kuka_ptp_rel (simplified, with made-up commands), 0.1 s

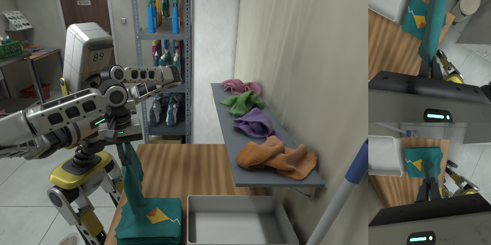R joints 135 45 -106 100 -57 99 103, 396 -194 1141, 3 3 -100, -76 -65 -4, 7. L joints 118 4 -72 100 -71 96 52, 296 -85 1142, 19 -16 -97, -77 -64 -5, 7. Torso joints 372. Base. Camera 815 -645 1559, -41 80 -45, 89 45 -1

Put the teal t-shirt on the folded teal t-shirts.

R: PTP_REL {A1 0.82, A2 2.47, A3 -0.29, A4 1.74, A5 -0.40, A6 0.34, A7 1.66}
R: GRIP(6.6)
L: PTP_REL {A1 0.00, A2 -1.38, A3 -0.22, A4 -0.88, A5 -0.68, A6 -0.23, A7 -1.90}
L: GRIP(4.3)
